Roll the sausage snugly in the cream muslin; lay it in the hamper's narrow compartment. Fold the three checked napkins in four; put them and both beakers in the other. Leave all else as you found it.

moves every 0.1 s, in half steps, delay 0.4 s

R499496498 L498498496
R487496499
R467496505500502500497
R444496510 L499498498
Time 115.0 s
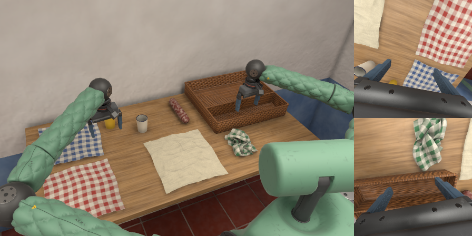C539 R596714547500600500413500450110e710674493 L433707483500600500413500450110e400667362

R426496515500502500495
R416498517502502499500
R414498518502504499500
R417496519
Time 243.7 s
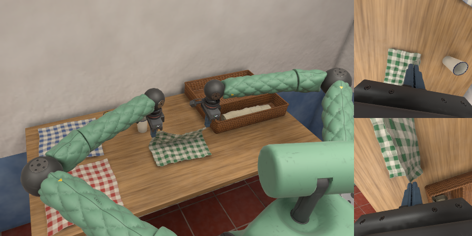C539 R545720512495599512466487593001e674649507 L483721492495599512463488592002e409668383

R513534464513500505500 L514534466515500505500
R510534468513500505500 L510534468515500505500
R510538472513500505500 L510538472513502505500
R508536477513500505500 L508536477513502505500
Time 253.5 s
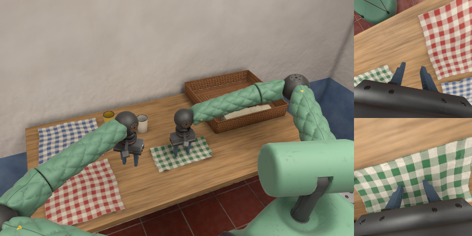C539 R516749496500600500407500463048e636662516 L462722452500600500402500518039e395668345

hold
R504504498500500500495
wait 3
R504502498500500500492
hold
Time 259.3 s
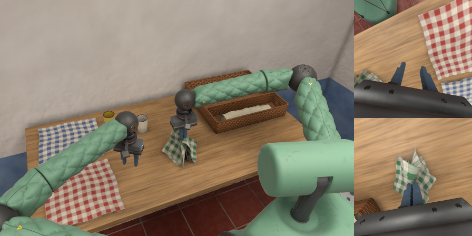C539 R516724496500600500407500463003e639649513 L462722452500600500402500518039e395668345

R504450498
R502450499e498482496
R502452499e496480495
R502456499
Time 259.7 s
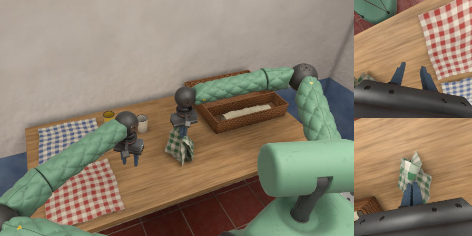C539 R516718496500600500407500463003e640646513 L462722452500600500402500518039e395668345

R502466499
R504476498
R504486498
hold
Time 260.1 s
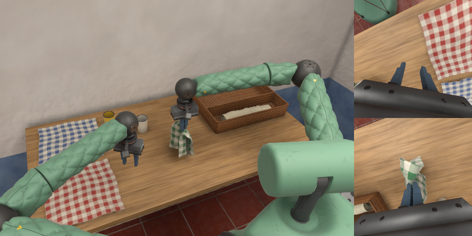C539 R516709496500600500407500463003e641641511 L462722452500600500402500518039e395668345

R502498499
hold
hold
hold
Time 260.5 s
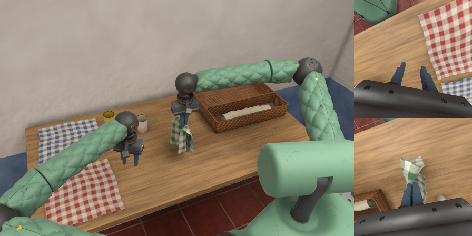C539 R516704496500600500407500463003e641640511 L462722452500600500402500518039e395668345

hold
R504496500
hold
hold
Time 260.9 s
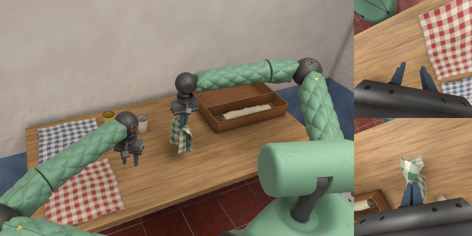C539 R516704496500600500407500463003e641640511 L462722452500600500402500518039e395668345

R502498499
hold
hold
hold
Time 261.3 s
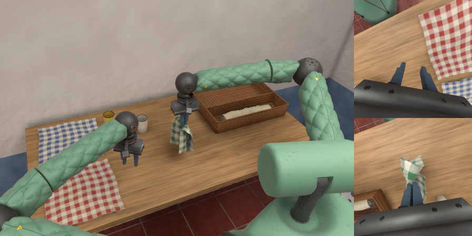C539 R516704496500600500407500463003e641640511 L462722452500600500402500518039e395668345

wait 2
R503506501
R502516504
R500528504
R501534502501500502500
R504536494505500502500
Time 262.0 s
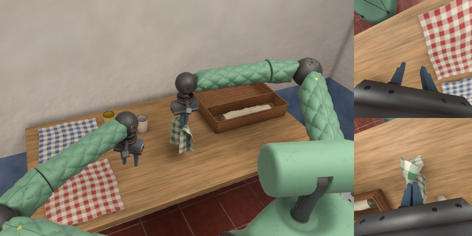C539 R516705496500600500407500463003e641641511 L462722452500600500402500518039e395668345

R509536485508500503500e495514504
R512536478509500505500e497514503
R514536471509500505500e497514503
R515538468508500503500
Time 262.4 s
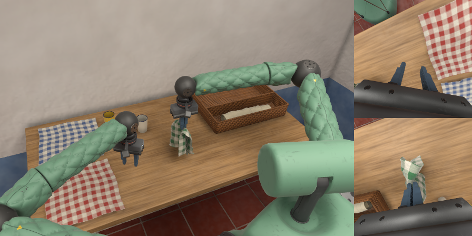C539 R515711497500600501407500463003e641644512 L462722452500600500402500518039e395668345

R515536468510500503500
R517534467510500504500
R516532465511500506500
R516532465513500505500
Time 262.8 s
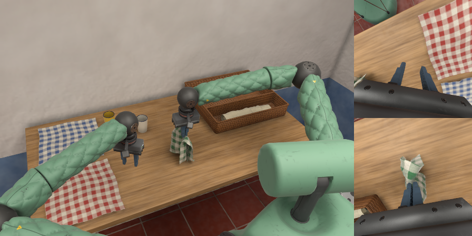C539 R517720492497600507407500463003e642645512 L462722452500600500402500518039e395668345

R515530463513500505500
R517530463513500505500e488506503
R518530465511500506500
R516528465511500506500
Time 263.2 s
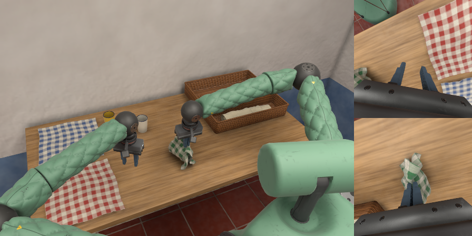C539 R520728485494599515407500463003e641647513 L462722452500600500402500518039e395668345

R516528465513502505500
R515526468513500505500
R514524471512500504500
R513522473512500504500
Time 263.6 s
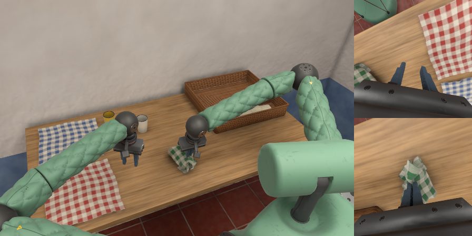C539 R523735477490596525407500463003e639648513 L462722452500600500402500518039e395668345

R512518476510500504500
R509512481509500505500
R507508486506500504500
R506502493
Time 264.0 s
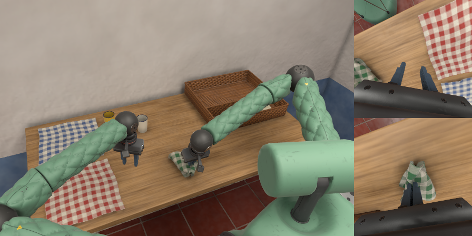C539 R526741471487593534407501463003e634651514 L462722452500600500402500518039e395668345

hold
hold
R502498499
R502498499500500500521
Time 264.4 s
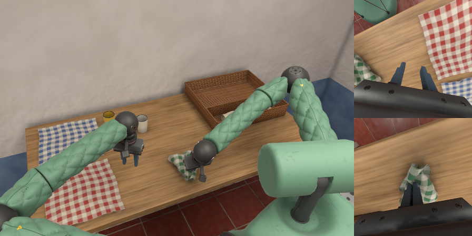C539 R527744467484591539407500463003e632652514 L462722452500600500402500518039e395668345

hold
hold
hold
hold
hold
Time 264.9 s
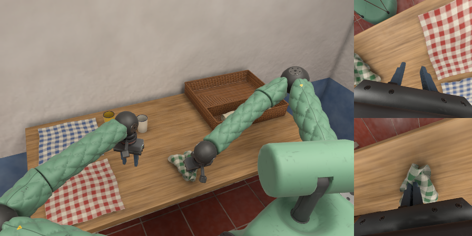C539 R527744467484591539407500463017e632652514 L462722452500600500402500518039e395668345

hold
R504484494502500499506
R506468489500500500515e500480496
R507456484
R509452485497500499512
R508456488489500494500
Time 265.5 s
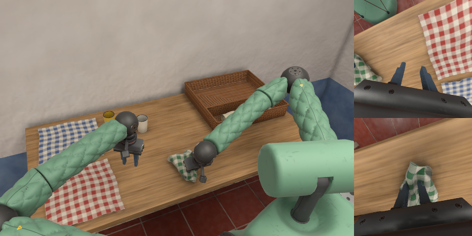C539 R527743467485591539407501463027e632651514 L462722452500600500402500518039e395668345

R505462491479500491512
R506466493475500491500
R506466493472500490510
R505474491475500491500
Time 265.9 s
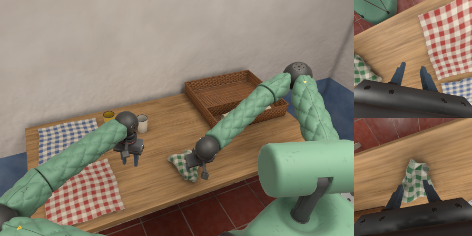C539 R529734464486592536407501463051e634645513 L462722452500600500402500518039e395668345

R506480493479500491504
R505486496482500494500e506506500
R504490498487500495500e505508502
Re501506502
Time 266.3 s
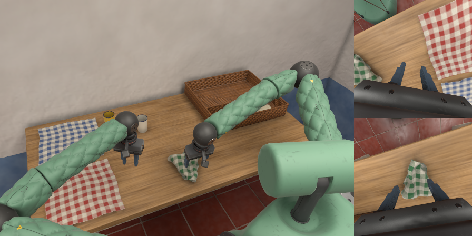C539 R529727462493598518407500463073e640645512 L462722452500600500402500518039e395668345

R504498498
hold
hold
R508498514498502501497
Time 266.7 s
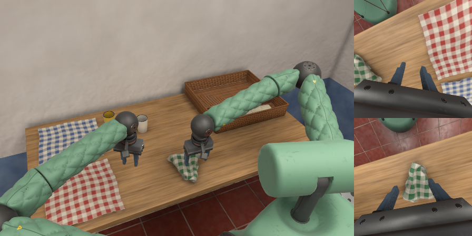C539 R530726462497600508407500462077e642645512 L462722452500600500402500518039e395668345

R513500531497502499492
R517506547495502498500
R517512551495502498490
R517516551495502498500
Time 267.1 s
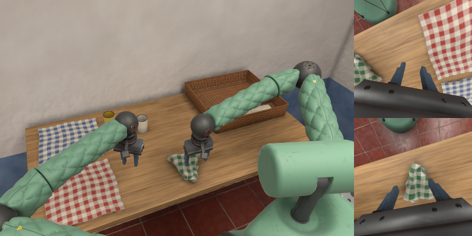C539 R530726463497600508407500463077e643645512 L462722452500600500402500518039e395668345

R515518546495502498495
R512520534495502498500
R510522524495502498500
R506526515497502499500
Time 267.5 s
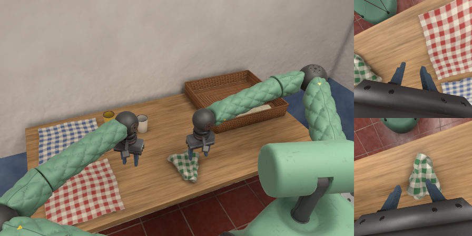C539 R533728474499600504407500464063e651649512 L462722452500600500402500518039e395668345

R503532507e493518505
R502540504e487520505
R502546504500500500497
R503546501
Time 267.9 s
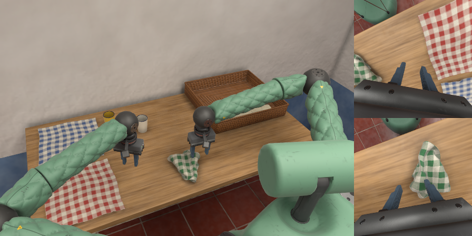C539 R535734480500600500406500466058e654654513 L462722452500600500402500518039e395668345

R503542501
R502536499
R502526499
hold
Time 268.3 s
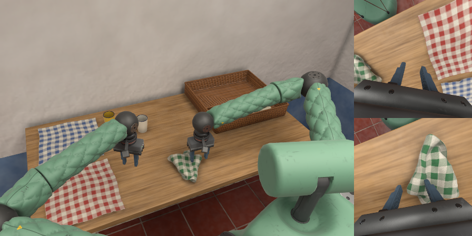C539 R535744481501600500406501466058e653658514 L462722452500600500402500518039e395668345

R504506498
hold
hold
R504506498499500498489
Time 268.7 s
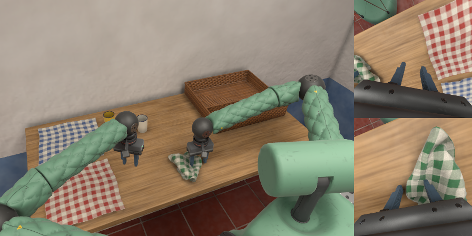C539 R535749481500600500406500466055e652661514 L462722452500600500402500518039e395668345

hold
R504504498
R504504498501500497500
R504504498501500497490
hold
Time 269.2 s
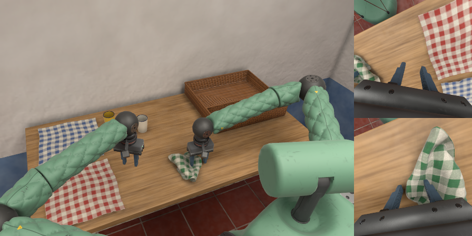C539 R535749481499600500406499466044e653662514 L462722452500600500402500518039e395668345

R504504500501500497497
hold
R504504500499500498490
hold
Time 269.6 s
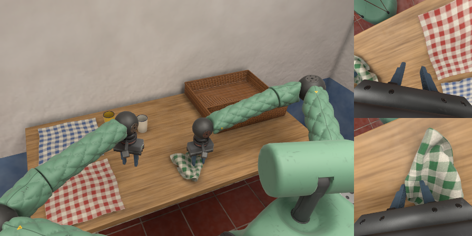C539 R535749480499600500406499466034e652662514 L462722452500600500402500518039e395668345

hold
hold
R504504500501500497490
hold
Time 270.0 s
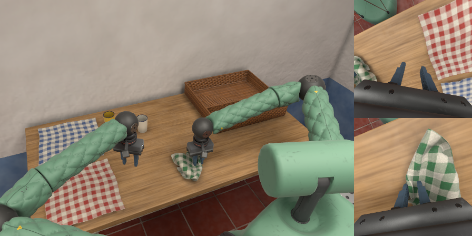C539 R535749481499600500406499466022e653662514 L462722452500600500402500518039e395668345

R504506500502500499497
hold
R506506498499500498494
R504506498499500498494
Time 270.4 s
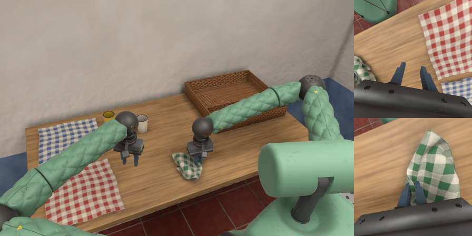C539 R535749481500600500406500466013e652661514 L462722452500600500402500518039e395668345

R504504498
hold
hold
hold
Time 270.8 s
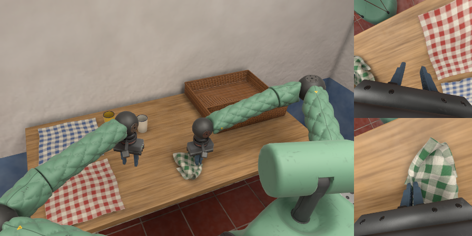C539 R535749481500600500406500466004e652662514 L462722452500600500402500518039e395668345

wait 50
R510490503e502492499
R516476507
R522462511
R526454515
R533464521
R536484524
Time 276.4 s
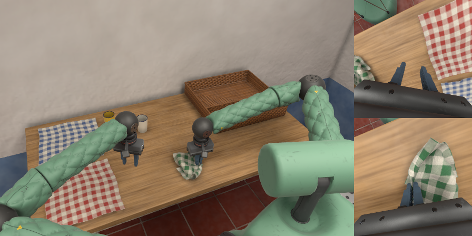C539 R536747481500600500406500466004e654659514 L462722452500600500402500518039e395668345

R540492529
R545494531
R548494532e549504488
R549496536e549502487
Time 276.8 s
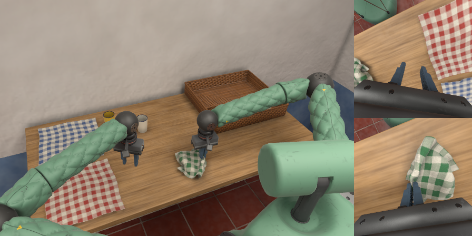C539 R542740485500600500406500466004e663658512 L462722452500600500402500518039e395668345

R549496536
R549498536
R547498535
R546502533
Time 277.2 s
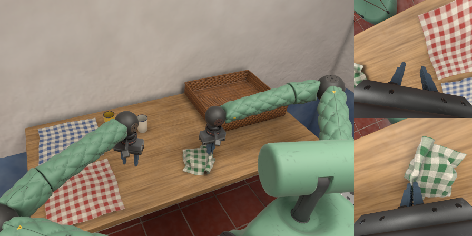C539 R551740492500600500406500466004e675658509 L462722452500600500402500518039e395668345

R543508532
R543512532e530512488
R540514529e528508489
R534512525
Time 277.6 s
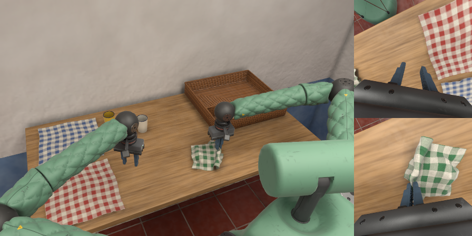C539 R561740500500600500406500466004e687660505 L462722452500600500402500518039e395668345

R525510520
R519508514
R509504507
hold
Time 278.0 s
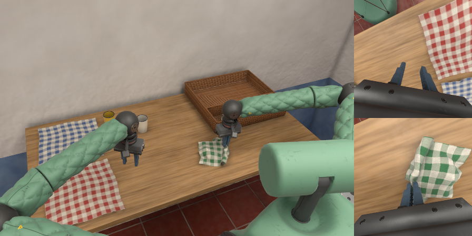C539 R570743506500600500406500466004e695662501 L462722452500600500402500518039e395668345

hold
hold
R501496497
R501496497
